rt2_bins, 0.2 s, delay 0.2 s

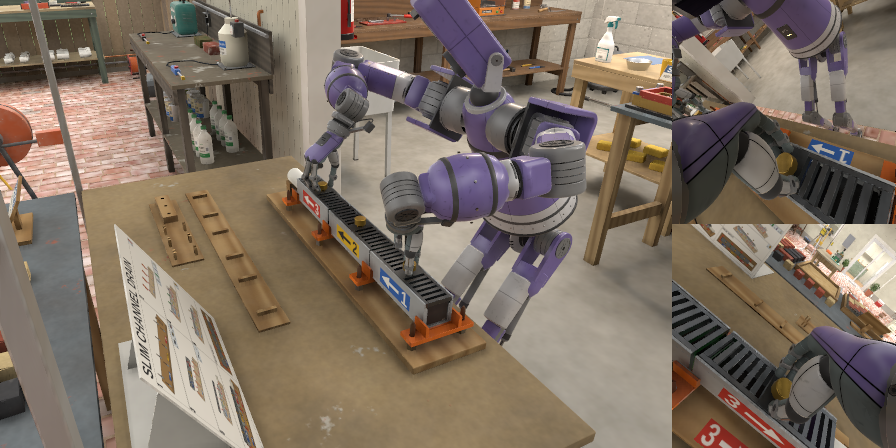R 450 -198 131, -1 -1 -100, 100 4 -1, 31, tips 15 23 124, 24 68 125, 6 69 125, -10 42 56. L 496 240 132, 0 1 -100, 68 74 1, 30, tips 14 -23 124, 24 -68 126, 7 -69 125, -10 -43 56. Base. Camera 1104 971 728, -45 -76 -47, -86 51 0

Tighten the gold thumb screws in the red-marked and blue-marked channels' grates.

0 128 128 128 128 127 193 173 128 129 128 128 129 128 129 128 128 128 127 131 128 128 129 128 127 199 171 128 128 128 128 128 128 128 128 129 128 129 130 128 128 128
